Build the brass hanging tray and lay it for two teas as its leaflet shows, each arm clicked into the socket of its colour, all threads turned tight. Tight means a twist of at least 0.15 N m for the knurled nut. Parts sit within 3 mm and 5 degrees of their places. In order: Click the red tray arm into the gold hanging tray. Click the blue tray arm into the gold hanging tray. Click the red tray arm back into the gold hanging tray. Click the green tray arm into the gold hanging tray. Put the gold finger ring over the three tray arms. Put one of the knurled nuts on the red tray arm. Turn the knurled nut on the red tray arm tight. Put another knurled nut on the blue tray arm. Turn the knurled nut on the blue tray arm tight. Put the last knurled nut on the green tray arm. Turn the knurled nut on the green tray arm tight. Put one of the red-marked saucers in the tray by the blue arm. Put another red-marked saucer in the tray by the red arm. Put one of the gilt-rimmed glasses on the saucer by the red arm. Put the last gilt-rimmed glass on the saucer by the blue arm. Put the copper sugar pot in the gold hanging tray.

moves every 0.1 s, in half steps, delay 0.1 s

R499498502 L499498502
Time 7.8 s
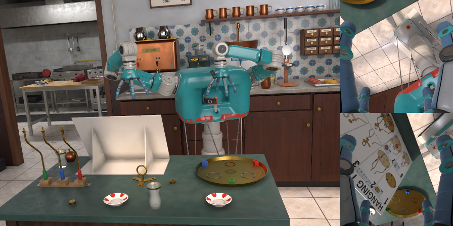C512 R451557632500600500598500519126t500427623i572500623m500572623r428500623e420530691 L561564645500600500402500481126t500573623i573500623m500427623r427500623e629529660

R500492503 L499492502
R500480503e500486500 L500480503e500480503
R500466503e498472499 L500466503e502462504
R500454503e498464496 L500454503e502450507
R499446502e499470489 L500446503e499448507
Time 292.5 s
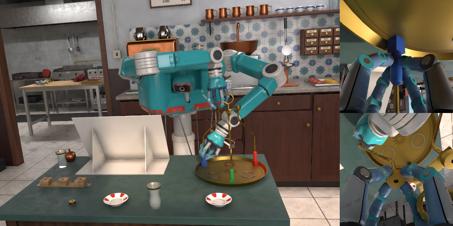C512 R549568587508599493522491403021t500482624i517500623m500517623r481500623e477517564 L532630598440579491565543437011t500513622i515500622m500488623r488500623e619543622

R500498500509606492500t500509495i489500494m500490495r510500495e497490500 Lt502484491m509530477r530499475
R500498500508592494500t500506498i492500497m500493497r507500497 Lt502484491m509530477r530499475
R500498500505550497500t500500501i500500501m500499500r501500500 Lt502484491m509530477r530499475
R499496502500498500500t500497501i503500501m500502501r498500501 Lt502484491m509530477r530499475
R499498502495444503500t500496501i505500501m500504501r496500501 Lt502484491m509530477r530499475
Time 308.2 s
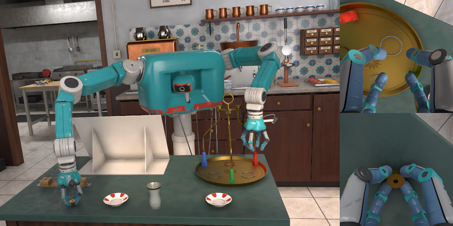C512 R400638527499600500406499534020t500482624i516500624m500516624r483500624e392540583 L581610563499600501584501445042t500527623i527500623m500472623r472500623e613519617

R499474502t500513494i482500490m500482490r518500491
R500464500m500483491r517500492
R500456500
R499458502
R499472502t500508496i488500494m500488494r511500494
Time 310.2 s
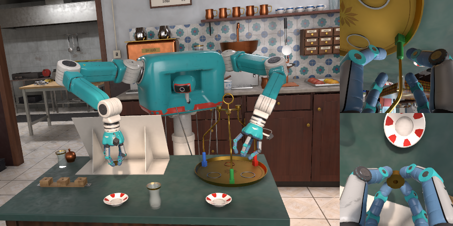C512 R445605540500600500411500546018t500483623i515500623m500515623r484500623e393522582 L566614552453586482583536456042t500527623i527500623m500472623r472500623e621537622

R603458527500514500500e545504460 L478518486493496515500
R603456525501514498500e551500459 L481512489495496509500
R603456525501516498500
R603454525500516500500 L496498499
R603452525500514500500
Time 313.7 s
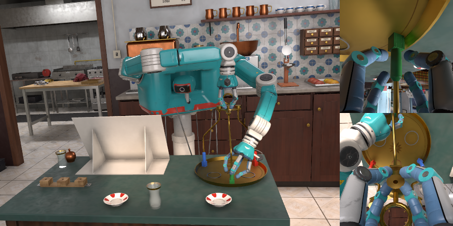C512 R555564567499600500442500581018t500483623i515500623m500515623r484500623e483514566 L554629546444579475579543457033t500523623i524500623m500477623r476500623e608555620

Lt500495500i495500500m500506500r505500500
Lt500495500i495500500m500506500r505500500
Lt500495500i495500500m500506500r505500500
Lt500495500i495500500m500506500r505500500
Lt500498500i494500500m500506500r505500500
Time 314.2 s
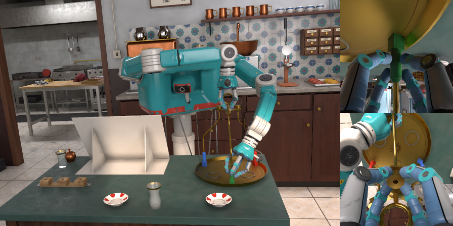C512 R555565568500600500442500581018t500483623i515500623m500515623r484500623e483515566 L554629546444579475579543457018t500516623i517500623m500485624r482500623e608555620

L499498502t500500499i499500499m500501499r505500500
Lr505500500
L499502502t500494498i492500497m500509496r505500498
L499504502t500486493i480500490m500521489r516500490
L499506502t500481489i472500483m500529482r523500483
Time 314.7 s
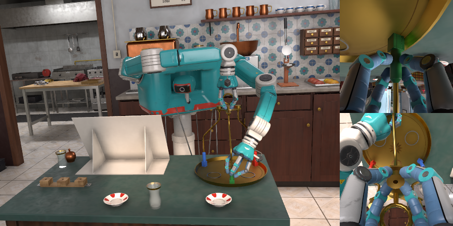C512 R555565568500600500442500581018t500483623i515500623m500515623r484500623e483515566 L554630546444579475579543457015t500515623i516500623m500486624r487500624e608555620

R499498502 L499508502t500480488i470500480m500531479r526500481
Lt500479487i467500477m500533476r528500479
L499508502500500500500t500477485i465500475m500535473r531500476
hold
hold
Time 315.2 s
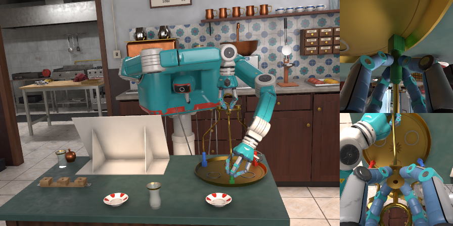C512 R555565568500600499442500581018t500483623i515500623m500515623r484500623e483515566 L554630546444579476580543458011t500512622i515500623m500488624r488500623e607555620

R500498500 Lr530500475
R503502500
R503504500
R500504500
R500504500
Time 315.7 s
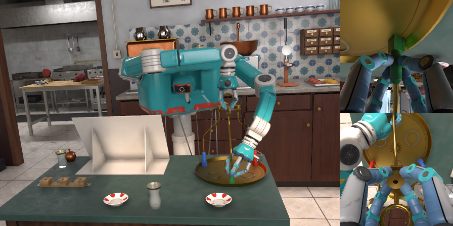C512 R555565568500600499442500581018t500483623i515500623m500515623r484500623e483515566 L554630546444579476580543458011t500512622i515500623m500488624r488500623e607555620

R500504500
R500504500r510500496
R499504502
hold
R500500500 Lm501535472
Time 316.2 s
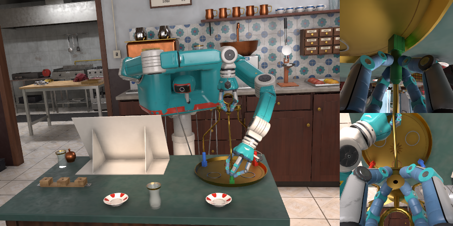C512 R555567568500600499442500581018t500483623i515500623m500515623r483500623e483516566 L554630546444579476580543458011t500512622i515500623m500488624r488500623e607555620

Lm501535472
Lm501535472
Rt500509496i487500493m501487494r512500495 Lm501535472r531500475
R500498500500510500500i486500493m501487494 Lm501535472
R500498500500524500500t500510495m501487493 Lm502535472
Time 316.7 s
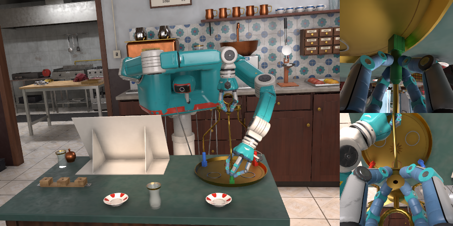C512 R555567568500600499442500582018t500483623i515500623m500515623r483500623e483516566 L554630546444579476580543458011t500512622i515500623m500488624r488500623e607555620

R500500500500526500500t500505498i493500497m500493497r506500498 Lm502535472
R500500500500514500500t500499500i500500501m500499500r500500499 Lm502535472
R500500500507500498500t500498500i502500500m500501500r498500500 Lm502535472
R500502497520490496500t500497500i503500500m500503500r497500500 Lm502535472
R501504496528484492500t500497500i503500499m500504500r496500500 Lm502535472
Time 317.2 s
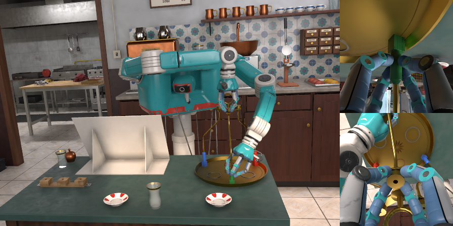C512 R555567568500600503452497588022t500481623i517500624m500516623r482500623e483516566 L554630546444579476580543458011t500512622i515500623m500488624r488500623e607555620

R501502496532482490500t500495500i506500500m500507500r495500500 Lt501478486m502535472
R500500497525462490500t500498500i504500500m500505500r497500500 Lt501478486m502535472
R500500500509428484500t500499500 Lt501478486m502535472
R502498501500428482500t500505500i495500500m500495500r505500500 Lt501478486m502535472
R500498500498462490500t500505500m500495500 Lt501478486m502535472
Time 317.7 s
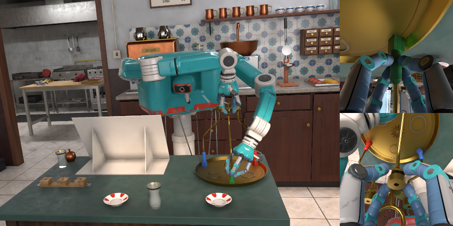C512 R556568568504597523421489560031t500478623i522500623m500522623r478500623e482522565 L554630546444579476580543458011t500512622i515500623m500488624r488500623e607555620

R498498499500514503500t500505500m500495500r505500500 Lt501478486m502535472
R500498500503564515500t500502499i496500498m500496498r504500498 Lt501478486m502535472
R500498500505592522500t500505497i491500496m500492496r508500496 Lt501478486m502535472
R499498502505602525500t500506497i490500495m500491495r509500495 Lt501478486m503535472
R500498503504582520500t500504498i492500497m500493497r507500497 Lt501478486m503535472
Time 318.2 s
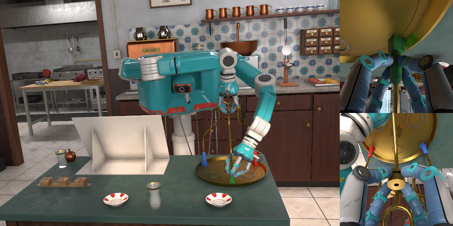C512 R556568567504597523452482586020t500483622i518500623m500517622r483500622e482522565 L554630546444579476580543458011t500512622i515500623m500488624r488500623e607555620

R502498501502540510500t500500499i498500499m500498499r501500499 Lt501478486m503535472r531500474
R500496500500488497500t500496501i504500501m500504501r496500501 Lt501478486m503535472
R500496500497438485500t500494501i506500501m500506501r494500501 Lt501478486m503535472
R500498500495406478500i506500500m500506501r493500501 Lt501478486m503535472
R500500500495396475500i504500500r496500501 Lt501478486m503535472
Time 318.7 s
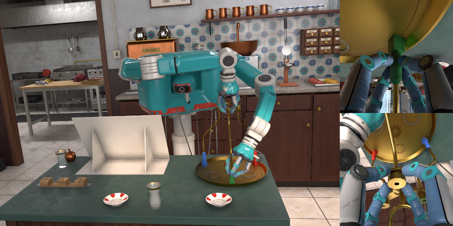C512 R556568568504597523450482584028t500479623i521500623m500520623r480500623e482521565 L554630546444579476580543458011t500512622i515500623m500488624r488500623e607555620

R500498500496418480500t500505500i495500500m500495500r504500500 Lt501478486m503535472
R500498500498462490500t500505500i495500500m500495500r505500500 Lt501478486m503535472
R500498500500514503500t500505500i495500500m500494500r505500500 Lt501478486m503535472
R498498499503562515500t500502499i497500499m500497499r503500499 Lt501478486m503535472
R500498500505592522500t500505498i492500497m500492497r507500497 Lt501478486m503535472
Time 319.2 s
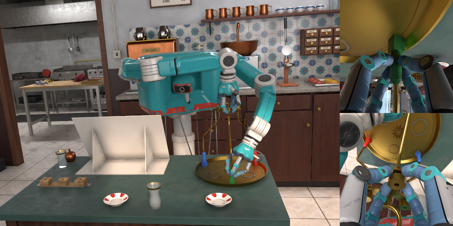C512 R556568568504597523423489563022t500482623i519500623m500518624r482500623e482522565 L554630546444579476580543458011t500512622i515500623m500488624r488500623e607555620

R499498502505604525500t500508496i488500494m500488493r511500494 Lt501478486m503535472
R500498503504582520500t500504499i494500498m500494498r505500498 Lt501478486m503535472
R502498501502540510500t500499501i501500501m500501501r499500501 Lt501478486m503535471
R500496500500488497500t500497501i503500501m500503501r497500501 Lt501478486m503535471
R499498502497438485500t500496500i504500500m500504500r496500501 Lt501478486m503535471
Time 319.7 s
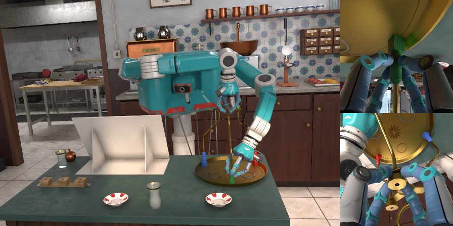C512 R556568568504597523477479595022t500482623i518500623m500518624r483500623e482520565 L554630546444579476580543458011t500512622i515500623m500488624r488500623e607555620

R500498500495406478500t500495500i505500500m500505500r495500501 Lt501478486m503535471
R500500500495396475500t500497500i503500500m500504500r496500500 Lt501478486m503535471
R500498500496418480500t500503499i497500499m500496498r503500499 Lt501478486m503535471
R500498500498460490500t500508497i490500496m500489496r510500496 Lt501478486m504535471
R500498500500514503500t500505500i495500500m500494500r505500500 Lt501478487m504535472
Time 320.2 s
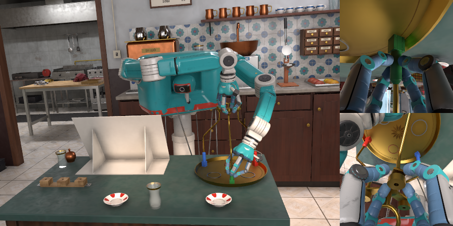C512 R556568568504597523416491553027t500480623i521500623m500520623r480500623e482522565 L554630546444579476580543458011t500512622i515500623m500488624r488500623e607555620

R500498500503564515500t500501501i499500501m500501501r501500501 Lt501478487m504535472
R500498500505594522500t500501499i495500498m500495498r504500498 Lt501478486m504535471
R500500500505604525500t500506496i488500494m500488493r511500494 Lt501478486m504535471
R499500502504582520500t500509495i485500492m500484491r515500492 L499510502t501478486m504535471
R500498500502542510500r513500493 Lt501478486m504535471
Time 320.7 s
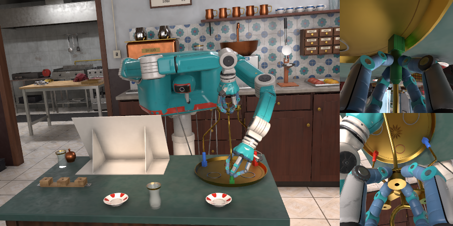C512 R556568568504597523469480593020t500483622i517500622m500517622r484500622e482521565 L554630546444579476580543458011t500512623i515500623m500488624r488500623e607555620

R500496500t500505498i491500496m500491496r507500497 L499508502t501478486m504535471
Rt500504498 Lt501478486m504535471
Lt501478486m504535471
Lt501479486m504535471
Lt501479486m504535471
R500496500 Lt501479486m504535471
Lt501479487m504535472
Lt501479487m504535472
Lt501479487m504535472
Lt501479487m504535472r530499475
Rt500504499i493500497m500493497r505500498 Lt501479487m504535472
R500496500500498500500t500501499i498500499m500498499r502500499 Lt501479487m504535472
R500496500500490497500t500499500i501500500m500501500r499500500 Lt501479487m504535472
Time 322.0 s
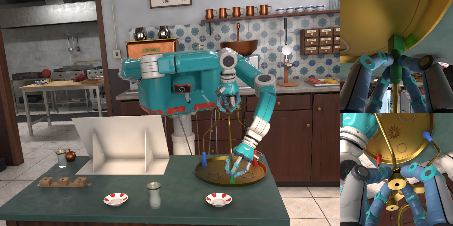C512 R556568568504597523479479595020t500483622i517500622m500517622r484500622e482520565 L554630546444579476580543458011t500512623i515500623m500488624r488500623e607555620

R500496500499456489500t500498500i502500500m500502500r498500500 Lt501479487m504535471
R500496500497420482500t500498500i502500500m500502500r498500500 Lt501479487m504535471
R500498500495400478500 Lt501479487m504535471
R498500499495404478500t500502501i497500500m500497500r501500501 Lt501479487m504535471
R498500499497440485500 Lt501479487m504535471r530499475
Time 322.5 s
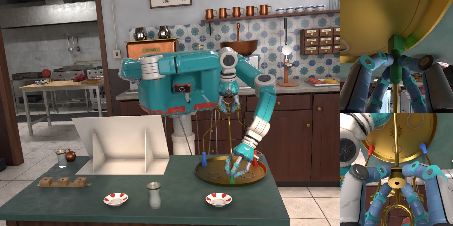C512 R556568568504597523433485573025t500481622i520500623m500519623r482500622e482521565 L554630546444579476580543458011t500512623i515500623m500488624r488500623e607555620

R500498500498486496500m500496500r503500501 Lt501479487m504535471r530499475
R500498500502540510500t500500499i498500499m500498499r502500499 Lt502479487m504535471r530499475
R500498500504580520500t500504497i493500496m500492496r507500496 Lt502479487m505535471r530499475
R500498500505600522500t500507496i487500494m500487494r511500494 Lt502479487m505535471r530499475
R500498500505598522500t500506497i489500495m500490495r509500495 Lt502479487m505535471r530499475
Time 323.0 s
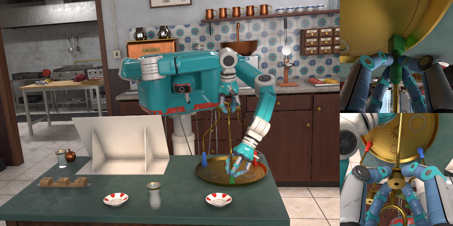C512 R556568568504597523436485575022t500483622i519500623m500518623r483500622e482521565 L554630546444579476580543458011t500512623i515500623m500488624r488500623e607555620

R500498500503562515500t500501500i497500499m500497499r502500500 Lt502479487m505535471r530499475
R500496500502514504500t500498501i502500501m500502501r498500501 Lt502479487m505535471r530499475
R500496500498460490500t500496501i504500500m500503500r496500501 Lt502479487i466499475m505535471r530499475
R500498500496420480500t500496500i504500500m500504500r496500500 Lt502479487i466499475m505535471r530499475
R500500500495400478500i503500500r497500500 Lt502479487i466499475m505535471r530499475
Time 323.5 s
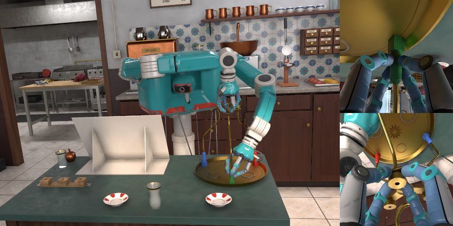C512 R556568567504597523466480592024t500482622i519500623m500519623r482500622e482520565 L554630546444579476580543458011t500512623i515500623m500488624r488500623e607555620

R499500502495402478500t500503501i496500501m500496501r503500501 Lt502479487i466499475m505535471r530499475
R500498500497438485500t500503501i496500500m500495500r503500501 Lt502479487i466499475m505535471r530499475
R498498499500486497500t500503501i495500500r504500501 Lt502479487i466499475m505535471r530499475
R500498500502540510500t500501500i497500499m500496499r502500499 Lt502479487i466499475m505535471r530499475
R500498500504580520500t500504498i492500497m500491496r507500496 Lt502479487i466499475m505535471r530499475
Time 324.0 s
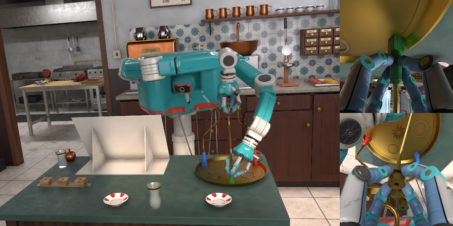C512 R556568568504597523417490554023t500482623i519500623m500518624r482500624e482522565 L554630546444580476580543458011t500512623i515500623m500488624r488500622e607555620

R500498500505600522500t500508496i487500494m500486493r512500494 Lt502479487i466499475m505535471r530499475
R500498500505598522500t500505497i491500496m500490495r508500496 Lt502479487i466499475m505535471r530499475
R502498501503562515500t500501500i497500499m500497499r502500499 Lt502479487i466499475m505535471r530499475
R500496500502514504500t500498501i502500501m500502501r498500501 Lt502479488i466499475m505535471
R500496500498460490500t500496501i503500500m500503500r496500501 Lt502479488i466499475m505535471
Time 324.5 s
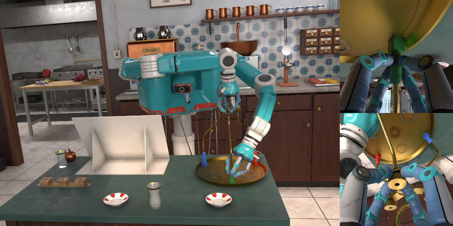C512 R556568567504597523477479595021t500483622i518500623m500517623r484500622e482520565 L554630546444579476580543458011t500512623i515500623m500488624r488500622e607555620

R500498500496420480500t500496500i504500500m500504500r495500501 Lt502479488i466499475m505535471
R500498500497400476500t500496500i505500500m500505500r495500500 Lt502479487i466499475m505535471r530499476
R500498500497402476500t500504500i496500500m500496500r504500500 Lt502479487i466499475m505535471r530499476
R500500500497438485500t500504499i494500498m500493497r506500498 Lt502479487i466499475m505535471r530499476
R500498500500486497500t500503500i496500500m500495499r503500500 Lt502479487i466499475m505535471r530499476
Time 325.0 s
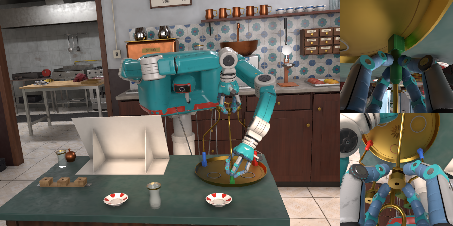C512 R556568567504597523421489560029t500479623i522500623m500521624r479500623e482522565 L554630546444579476580543458011t500512623i515500623m500488624r488500623e607555620

R500498500501540511500t500502499i497500499m500495498r503500499 Lt502479487i466499475m505535471r530499476
R500498500502582520500t500506497i491500496m500490495r509500496 Lt502479487i466499475m505535471r529499476
R500496500503600524500t500509496i486500493m500484493r514500493 Lt502479487i466499475m505535471r529499476
R499498502505598522500t500505498i491500496m500490496r508500496 Lt502479487i466499475m505535471r529499476
R500498500504562514500t500501500i498500499m500497499r502500499 Lt502479487i466499475m506535471r529499476
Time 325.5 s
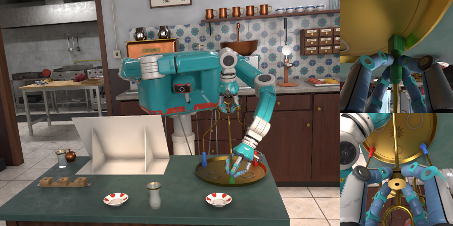C512 R556568567504597522452482586020t500484622i518500623m500517623r484500622e482520565 L554630546444579476580543458011t500512623i515500623m500488624r488500623e607555620

R500496500502514504500t500498501i502500501m500502500r498500501 Lt502479487i466499475m506535471r529499476
R500496500499460492500t500497501i503500501m500503500r496500501 Lt502479487i466499475m506535471r529499476
R500498500496420480500t500496500i504500501m500504500r495500501 Lt502479487i466499475m506535471r529499476
R500500500495400475500i504500500r496500500 Lt502479487i466499475m506535471r529499476
R499498502497402476500t500504500i495500500m500496500r504500500 Lt502479487i466499475m506535471r529499476
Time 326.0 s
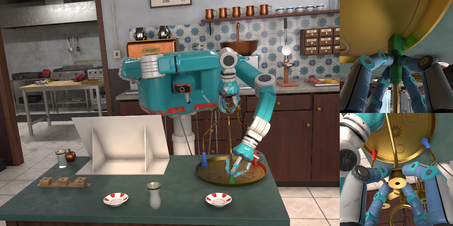C512 R556568567504597523449482584026t500481623i520500623m500520623r481500623e482520565 L554630546444579476580543458011t500512623i515500623m500488624r488500622e607555620

R497498500499438486500t500504499i493500498m500493498r506500498 Lt502479487i466499475m506535471r529499476
R498498499500486497500t500507497i488500495m500488495r511500496 Lt502479487i466499475m506535471r529499476
R501498498502540510500t500501500i498500499m500498499r501500500 Lt502479487i466499475m506535471r529499476
R501498498502582520500t500504498i493500497m500494497r506500497 Lt502479487i466499475m506535471r529499476
R500496500503602524500t500508497i486500494m500487494r512500495 Lt502479487i466499475m506535471r529499476
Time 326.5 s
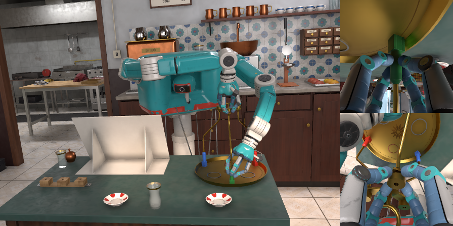C512 R556568568504597523423488563021t500483622i518500623m500517623r483500622e482522565 L554630546444579476580543458011t500512623i515500623m500488624r488500622e607555620

R499498502505598522500t500511495i482500491m500483491r516500492 Lt502479487i466499475m506535471r529499476
R500498500504562514500i483500492m500483492r515500493 Lt502479487i466499475m506535471r529499476
R500496500502524507500r514500493 Lt502479487i466499475m506535470r529499476
Rt500509496 Lt502479487i466499475m506535470r529499476
Lt502479487i466499475m506535470r529499476
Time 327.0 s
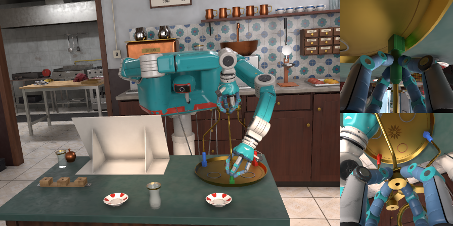C512 R556568567504597523479478595019t500484622i517500623m500517623r484500622e482519565 L554630546444579476580543458011t500512623i515500623m500488624r488500622e607555620

Rt500507497i488500494m500487494r510500495 Lt502479487i466499475m506535471r529499477
R500498500500498500500t500502499i496500498m500496498r504500498 Lt502479487i466499475m506535471r529499477
R500498500500490497500t500499500i501500500m500501500r499500500 Lt502479487i466499475m506535471r529499477
R500498500499456489500t500498500i502500500m500502500r498500500 Lt502479487i466499475m506535470r529499476
R499498502497420482500t500497500i503500500m500503500r497500500 Lt502479487i466499475m506535470r529499476
R499498502495400478500t500497500m500503500r497500500 Lt502479487i466499475m506535471r529499477
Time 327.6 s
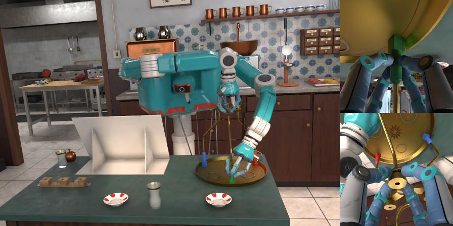C512 R556568567504597523466480592023t500483622i519500623m500518623r483500622e482520565 L554630546444579476580543458011t500512623i515500623m500488624r488500622e607555620

R500498500497402476500t500503501i496500500m500497500r502500501 Lt502479487i466499475m506535471r529499477
R500498500497438485500t500503499i494500498m500493497r504500499 Lt502479487i466499475m506535471r529499477
R500500500498486496500t500507497i488500495m500486494r510500496 Lt502479487i466499475m506535471r529499477
R500498500501540508500t500508496i486500493m500486493r512500494 Lt502479487i466499475m506535471r529499477
R500498500504582520500t500506497i489500495m500490495r508500496 Lt502479487i466499475m506535471r529499477
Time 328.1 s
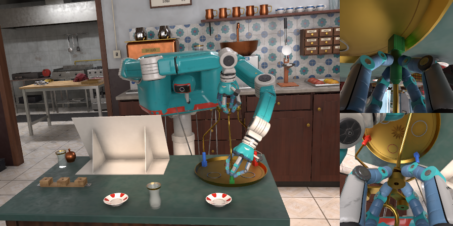C512 R556568568504597523416491554021t500483622i518500623m500517622r483500622e482522565 L554630546444579476580543458011t500512623i515500623m500488624r488500623e607555620

R500496500506600524500i488500495m500489495r509500496e503496500 Lt502479487i466499475m507535471r529499477
R502496501505598522500t500503499i491500497m500492497r506500498 Lt502479487i466499475m507535471r529499477
R500498500503562515500t500501500i497500499m500497499r502500499 Lt502479487i466499475m507535471r528499477
R500496500502514504500t500499500i501500500m500501500r499500500 Lt502479487i466499475m507535470r528499477
R500498500499460492500t500498500i503500500m500502499r497500500 Lt502479487i466499475m507535470r528499477
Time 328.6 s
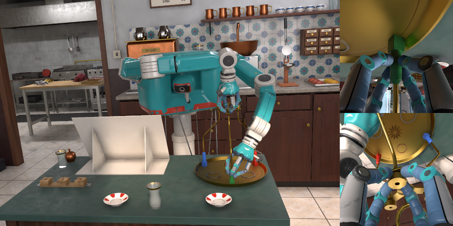C512 R556568567504597523477479595021t500483622i518500623m500517623r484500622e482520565 L554630546444580476580543458011t500512623i515500623m500488624r488500623e607555620

R499498502496420480500t500497500i503500500m500502499r497500500 Lt502480487i466499475m507535470r528499477
R500498500495400475500 Lt502480487i466499475m507535470r528499477
R498498499497402476500t500502501i496500500m500497501r502500501 Lt502480487i466499475m507535470r528499477
R500500500499438486500m500497501r502500501 Lt502480487i466499475m507535470r528499477
R500498500500486497500t500503501m500496501 Lt502480487i466499475m507535470r528499477
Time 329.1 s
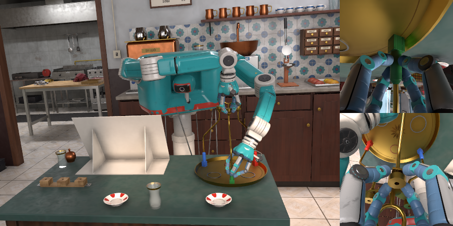C512 R556568568504597523421489560025t500481622i520500623m500519623r481500622e482522565 L554630546444579476580543458011t500512623i515500623m500488624r488500622e607555620

R500498500502540510500t500501499i497500498m500497498r501500499 Lt502480487i466499475m507535470r528499477
R500498500502582520500t500504498i492500496m500492496r506500497 Lt502480487i466499475m507535470r528499477
R500498500503600524500t500508495i487500493m500487493r511500494 Lt502480488i466499475m507535470r528499477
R502498501505598522500t500506497i489500495m500490495r509500496 Lt502480488i466499475m507535470r528499477
R500498500504562514500t500501500i497500499m500497499r502500500 Lt502480488i466499475m507535470r528499477
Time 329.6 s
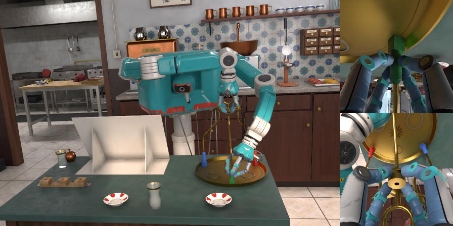C512 R556568567504597523452482586020t500484622i518500623m500517623r483500622e482521565 L554630546444580476580543458011t500512623i515500623m500488624r488500622e607555620

R500496500502514504500t500498501i502500501m500502501r498500501 Lt502480488i466499475m507535470r528499477
R500496500499460492500t500497501i503500501m500503501r496500501 Lt502480488i466499475m507535470r528499477
R500498500496420480500t500496500i504500500m500504500r495500500 Lt502480488i466499475m507535470r528499477
R499500502495400475500t500496500i504500500r496500500 Lt502480488i466499475m507535470r528499477
R499500502495402478500t500503500i496500500m500496499r503500501 Lt502480488i466499475m507535470r528499477
